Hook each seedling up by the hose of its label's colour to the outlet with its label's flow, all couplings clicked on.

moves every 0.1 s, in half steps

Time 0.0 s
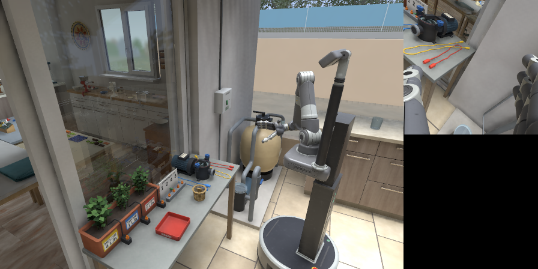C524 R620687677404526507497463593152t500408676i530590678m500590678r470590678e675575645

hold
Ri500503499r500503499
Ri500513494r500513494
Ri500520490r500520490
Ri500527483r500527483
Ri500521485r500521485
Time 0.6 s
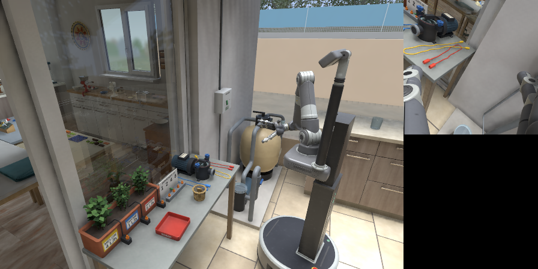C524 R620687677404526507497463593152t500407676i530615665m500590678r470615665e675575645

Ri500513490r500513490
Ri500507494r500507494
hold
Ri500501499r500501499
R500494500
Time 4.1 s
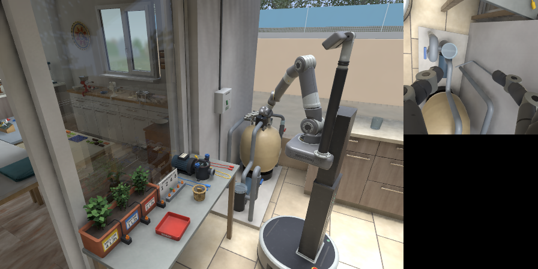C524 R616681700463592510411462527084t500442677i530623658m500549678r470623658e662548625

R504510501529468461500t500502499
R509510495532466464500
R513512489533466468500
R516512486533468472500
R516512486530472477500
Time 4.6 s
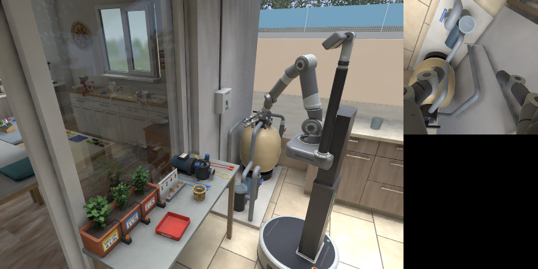C524 R620683699485594531401488488086t500444676i530625657m500553678r470625657e659547617

R514512487525478481500
R511508490518484485500
R508506493511490490500
hold
hold
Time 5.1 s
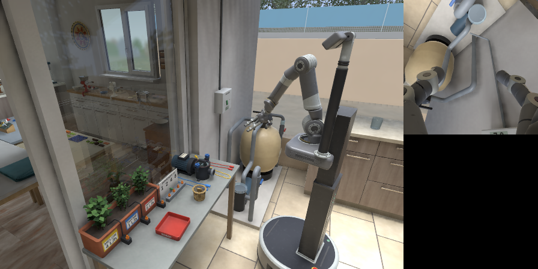C524 R622685697490590541403499477086t500444676i530625657m500553678r470625657e656546611

R500500500499500498500
hold
hold
hold
B500500503
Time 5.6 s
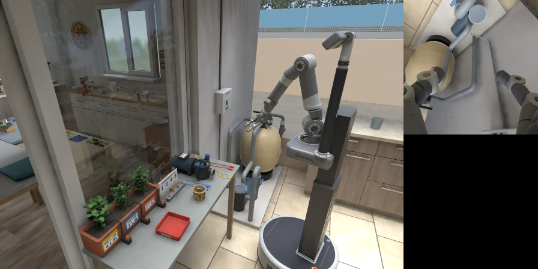C524 R621685697490591541403500477086t500444676i530625657m500553678r470625657e656546611

B500500509
B500500516
B500500523
B500500530
B500500536
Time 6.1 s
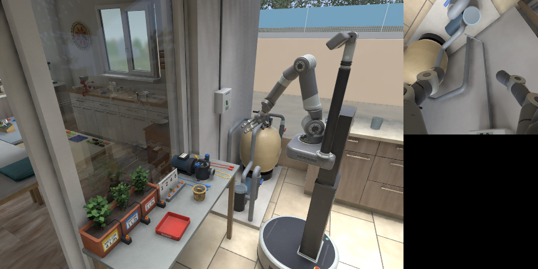C524 R613685691487591540405500469086t500444676i530625657m500553678r470625657e654546609

R499500498 B500500542
B500500548
B500500553
B500500558
B500500563
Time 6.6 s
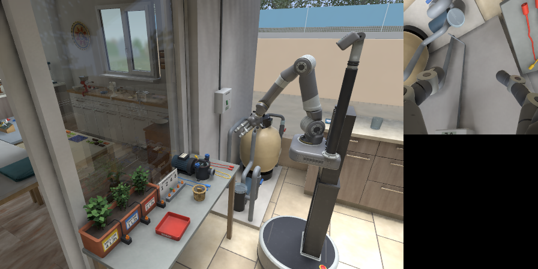C524 R594685673479591537413500450086t500444676i530625657m500553678r470625657e651546601

B500500568
R499500498 B500500571
B500500575
R500500500 B500500577
B500500579
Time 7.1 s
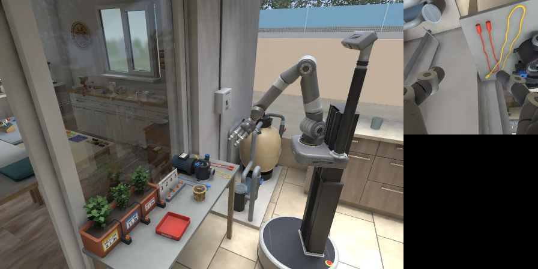C524 R574685642470591529431500428086t500444676i530625657m500553678r470625657e649546590

B500500581
B500500582
B500500583
B500500583
B500500582
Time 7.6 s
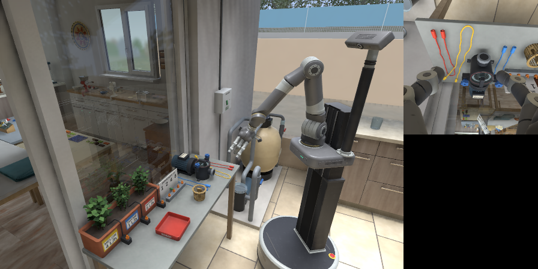C524 R563685603462591518457500410086t500444676i530625657m500553678r470625657e651546577

B500500581
B500500579
B500500577
B500500574
B500500570
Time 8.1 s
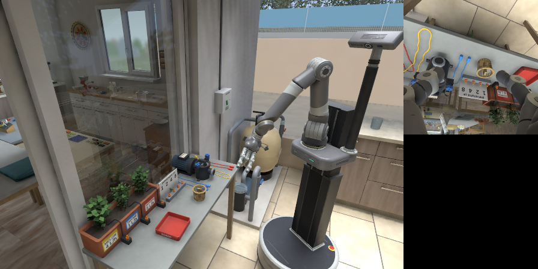C524 R564685564458591506485500401086t500444676i530625657m500553678r470625657e656546565

B500500566
B500500563
B500500558
B500500552
B500500546
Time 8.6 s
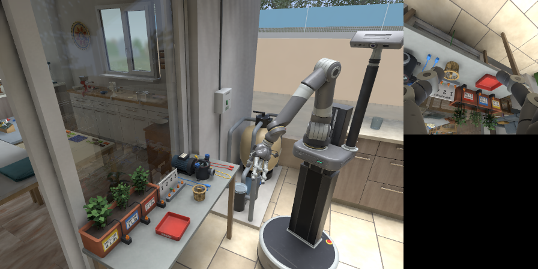C524 R573685537458591497508500400086t500444676i530625657m500553678r470625657e662546558

B500500541
B500500535
R499500503 B500500528
B500500521
B500500515
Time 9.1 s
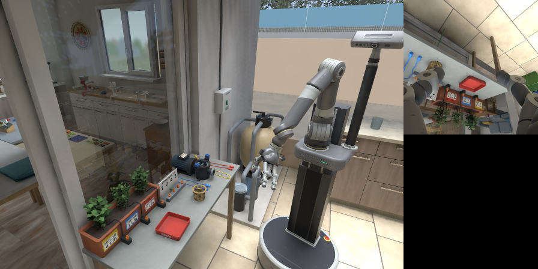C524 R579685524458591492519500402086t500444676i530625657m500553678r470625657e666546555

B500500508
B502500501
B508500494
R498500501 B517500487
B526500480
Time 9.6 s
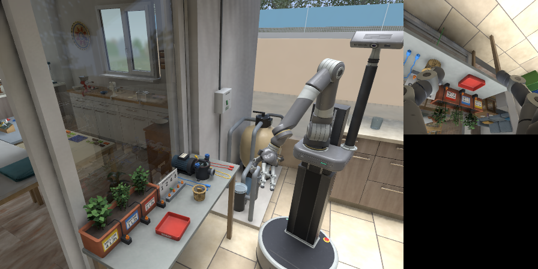C524 R575684522458591493518500402086t500444676i530625657m500553678r470625657e664546552

B535499474
B543499468
B549498465
B555498460
R498500501 B561498457
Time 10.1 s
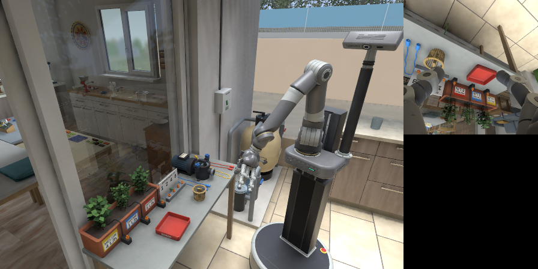C524 R548685520458591498504500400086t500444676i530625657m500553678r470625657e642546539

B565497454
R498502501 B567497451
B567497452
B567497452
B566497453
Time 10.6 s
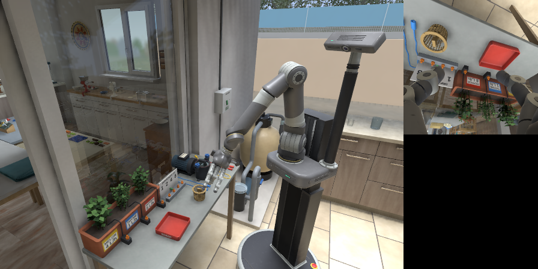C524 R510685523458591506485500401086t500444676i530625657m500553678r470625657e606546524

B563497456
B558497459
B553498463
B547498468
B539498472
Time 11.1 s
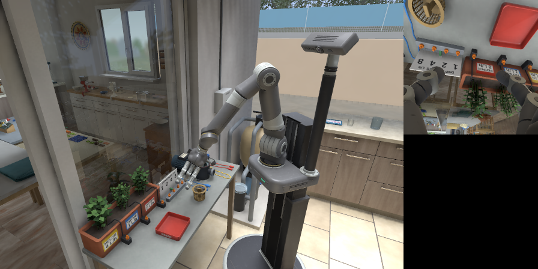C524 R480685530460591513471500404086t500444676i530625657m500553678r470625657e574546517

B530499478
B522499486
R504498499 B513499491
R501498497
hold
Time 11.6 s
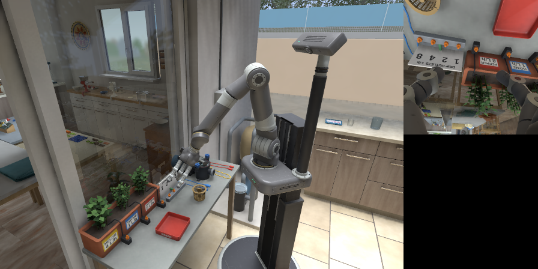C524 R472685532460591514467500406086t500444676i530625657m500553678r470625657e563546515

hold
hold
hold
hold
hold
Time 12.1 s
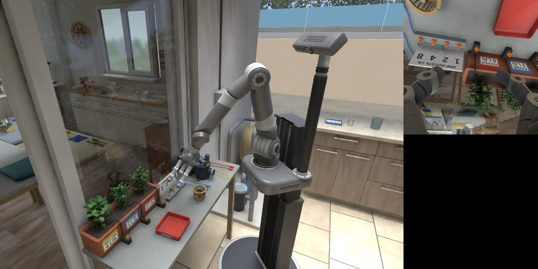C524 R473685533460591514467500406086t500444676i530625657m500553678r470625657e563546515

hold
R499504504503496497500t500502500m500498500
R499508509507492496500t500511495m500490495
R497514516513486494500t500506500i500499501m500492500r500499501
R497520522518480490500t500523497i500495505m500468494r500495505
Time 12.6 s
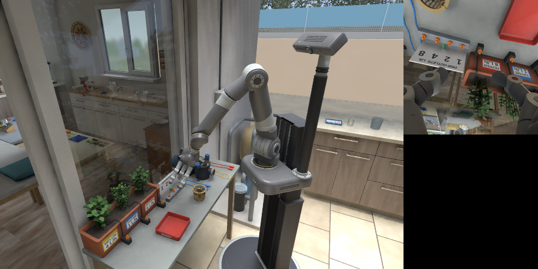C524 R472687536463591518475508404070t500452674i530624657m500545676r470624657e561547514

R496526531523476486500t500507500i500499501m500490499r500499501
R494532538524472483500t500517496i500495504m500477492r500495504
R494534540525466481500t500523492i500495504m500471487r500495504
R498534545525464479500t500497500i500504496m500507501r500504496
R502532550525460479500t500488500m500514496
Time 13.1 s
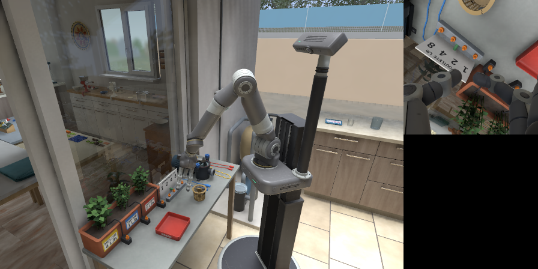C524 R471696547472592529509532406027t500470671i530617664m500520670r470617664e548553509

R508532556522460478500t500490494i500510491m500522495r500510491
R514528567521458476500t500492496i500509492m500517502r500509492
R521524580521456474500t500492501
R528522590519458475500i500505496m500508506r500505496
R535518598517456475500
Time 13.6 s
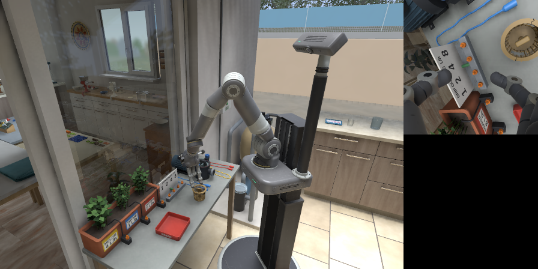C524 R477703569480591537555541427063t500457669i530624657m500542672r470624657e538557515

R541516604516454473500i500501499r500501499
R545514607514454474500
R550512610513454475500t500500499
R556510610511452475500
R564510607509450476500
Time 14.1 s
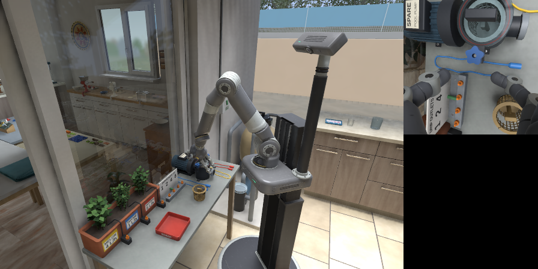C524 R491707599485591540589530467065t500455670i530625657m500543672r470625657e533559532

R571510605505450477500
R578508600504450480500
R583506596504450482500
R587506589503452484500
R589504582499452485500
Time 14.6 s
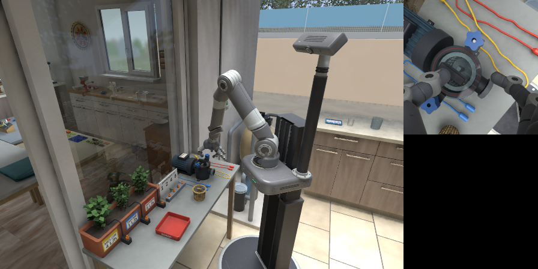C524 R513710625483592535598512514065t500455670i530625657m500543672r470625657e537560552

R595514574497452484500
R598526566494452481500
R588534559489452479500
R575536555486452477500e483548567
R572542550485452475500
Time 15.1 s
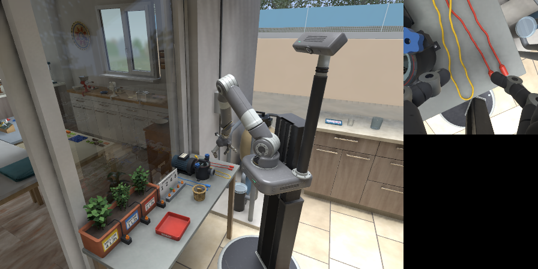C524 R538718642489598518581499558065t500455670i530625657m500543672r470625657e536569571

R567548543483454474500
R563550536480456473500
R560550533480458473500
R551544527482464477500
R541536522483468480500
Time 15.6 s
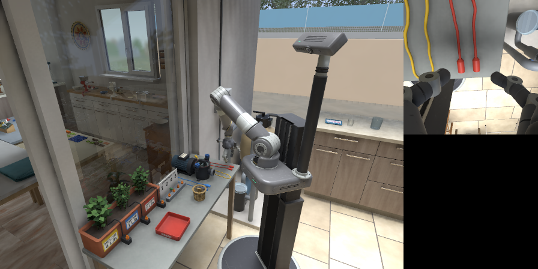C524 R555731651509600498551497586065t500455670i530625657m500543672r470625657e528589586

R529526516486474484500
R518516509488482489500
R508506504494490496500
R503502501
hold
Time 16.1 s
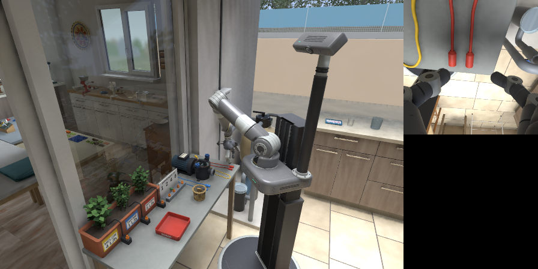C524 R558734653516598493540500592065t500455670i530625657m500543672r470625657e526597590

hold
hold
R505510509
R512524517
R518538521
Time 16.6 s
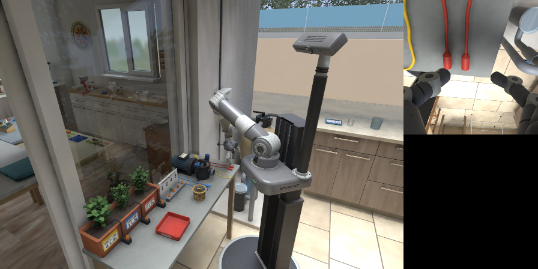C524 R560738655516598493540500592065t500455670i530625657m500543672r470625657e527599593

R518548521501502502500
R513546513
R506536504
R502524499
R500514500
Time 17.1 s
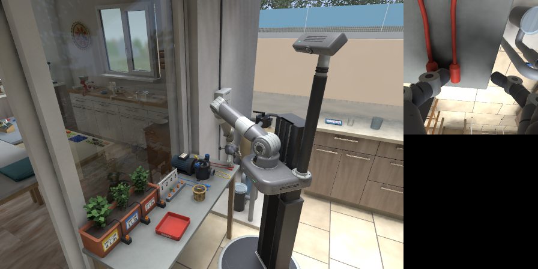C524 R562748658515599493541500591065t500455670i530625657m500543672r470625657e528608599

R502506506
R506502511
R507500515
R508502516t500501499m500498498
R508506516t500504499i500498501m500494499r500498501
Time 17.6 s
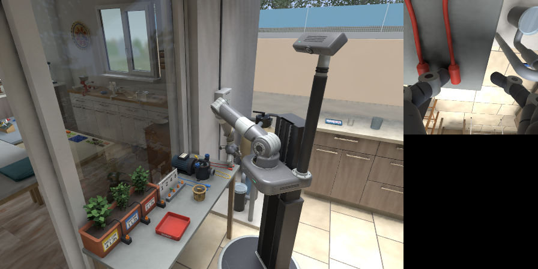C524 R563749661515599493541500591063t500455669i530625657m500541671r470625657e530609600

R509510514t500506499i500495504m500493499r500495504
R508514510t500505498i500493506m500494499r500493506
R505518509t500506499i500493506m500496499r500493506
R503522503i500492506m500496499r500492506
R502524499t500508499i500492506m500496499r500492506
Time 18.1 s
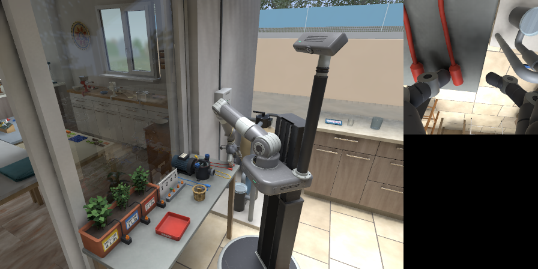C524 R564750662514599491540503591054t500456667i530614665m500534670r470614665e532612603

R502524499t500509499i500492505m500496498r500492505
R501522497t500507499i500492505r500492505
R501522497t500509499i500492505m500496498r500492505
R501520497t500507499i500492505m500499498r500492505
R502520499t500509498i500493504m500496497r500493504
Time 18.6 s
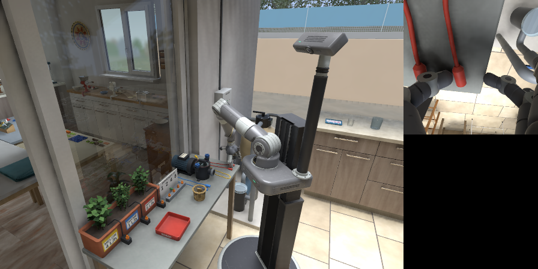C524 R564751661513599491541503591046t500461663i530602673m500530667r470602673e532612603

R499522498t500508499m500494497
R498522494t500507499i500497501m500494496r500496502
R497520492t500505500i500497501m500494496r500497501
Rt500503500i500497501m500493496r500497501
R498516494i500497501m500493497r500497501
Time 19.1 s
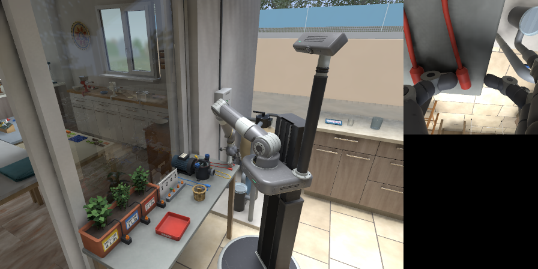C524 R564752661514599493541500591039t500468659i530596675m500530663r470596676e531612602

R496514493
R496514493
hold
hold
R496508495i500503499m500494498r500502499
R498502494t500499500i500530481m500506501r500530481
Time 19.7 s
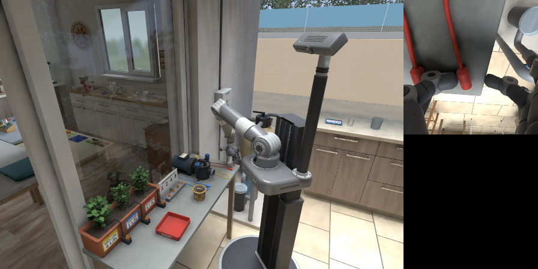C524 R564752661515599493541500591039t500469659i530598675m500531663r470597675e530612602

R498498494t500502498i500527483m500501499r500527483
R496496495t500504497i500512492m500496498r500512492
R496494495t500502498i500498502m500497498r500497502
Rt500502499i500493505m500496498r500492506
R497500492t500501500i500494504m500495498r500492505
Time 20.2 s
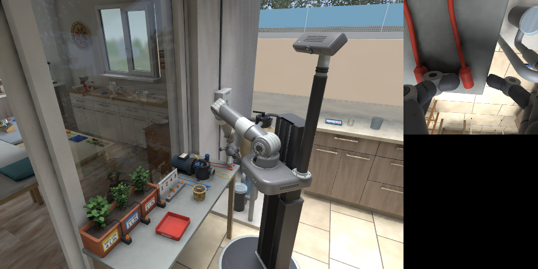C524 R564752660515599493541500591040t500472656i530614666m500535663r470613666e530611601

R496500493i500495503m500493497r500492505
R495500491t500502500i500493505m500492497r500492505
R497502491i500492505m500490497r500493504
Rt500502499i500493504m500489496r500494504
Rt500502499i500496502m500488496r500495503
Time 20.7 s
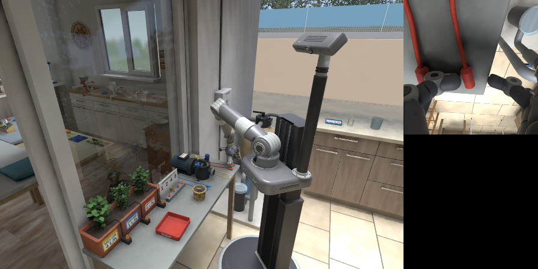C524 R563752659515599494541499591039t500474656i530604672m500536663r470602673e529611601

Rt500502499i500495502m500487495r500495502
Ri500494503m500486495r500496502
Rt500502500i500494503r500496502
Rt500501500i500495502
Rr500497501
R497500491t500499500i500496502m500489496r500496502
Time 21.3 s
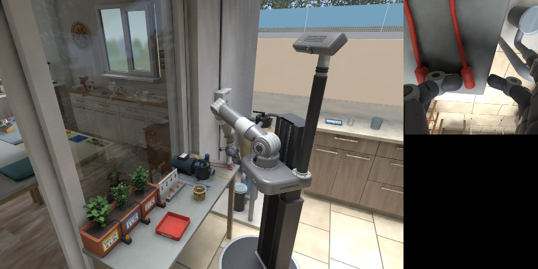C524 R563752660515599494541499591037t500476655i530595676m500536663r470596676e529611601

R497496491t500499500i500498501m500487495r500498501
R497492492i500498501m500490496r500498501
Rt500501500i500499500m500487495
Rt500495502i500531481m500501500r500530481
R500500500t500497502i500532480m500500501r500531480
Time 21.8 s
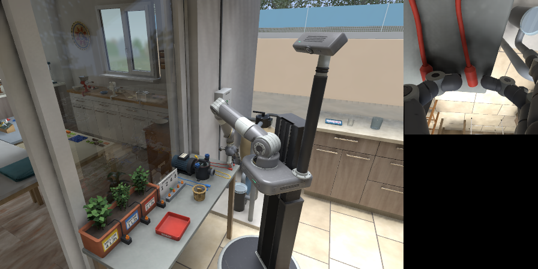C524 R563751659515599493541500591028t500475656i530602673m500525659r470601673e529610600

Ri500522484m500499500r500523484
Rt500500501i500507494m500500501r500508493
Rt500502500i500503497m500498500
R500502500t500501500m500500501
Rt500502499m500497499
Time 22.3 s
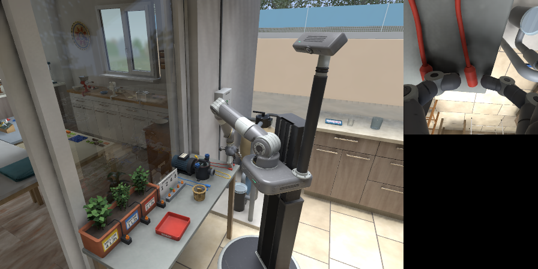C524 R563751659515599493541500591029t500473658i530623658m500525660r470624657e529610600

Rt500504498i500495504m500493497r500496504
Rt500500501i500501499m500499500r500501500
Rt500499501
hold
R500502500500496500500
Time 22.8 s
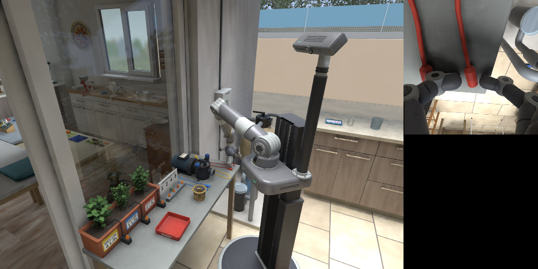C524 R563751659515599493541500591026t500474658i530624657m500523660r470625657e529610600

R501504502500490500500
R499508503500482500500
R497512503500474500500e506500504
R497512503500476500500e511496507
R499508503500482500500e513492506
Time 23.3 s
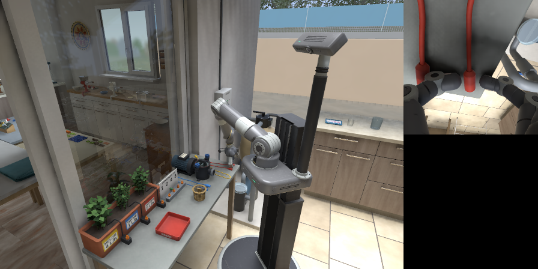C524 R562753659516599496524500597026t500474657i530624657m500523659r470625657e530610601

R498508501500490500500m500501501e508498506
Rt500505501m500496501e503502503
Rt500504501
Rt500504501
Rt500503501m500497501
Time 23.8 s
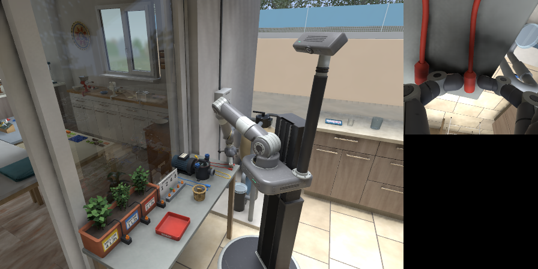C524 R562753660516599497520500598018t500478657i530624657m500519659r470625657e531609602

Rm500497501
Rt500502501m500497501
Rt500498501m500500501
Rt500501500i500497503m500497499r500498502
Rt500503498i500493506m500492496r500494505
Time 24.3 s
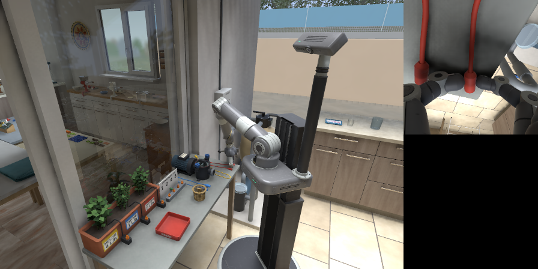C524 R562753660516599497520500598014t500479656i530623658m500517658r470624658e532609602

Rt500505498i500493506m500491496r500492507
R500506500t500506499i500492506m500491497r500492506
Ri500492506r500492506
Ri500492506r500492506
Ri500492505m500491497r500492505
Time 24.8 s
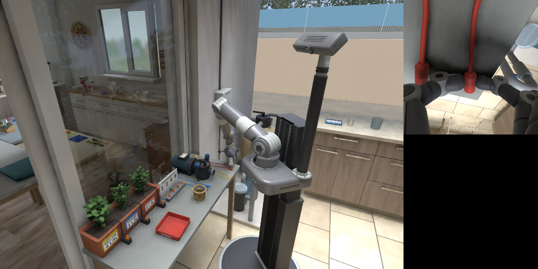C524 R562753659516599497520500598012t500480656i530611668m500516658r470611668e531609602

Ri500492505r500492505
R500504500i500492505
R500496500i500492505m500491496r500493504
R500488500
R500478500t500506498m500490496
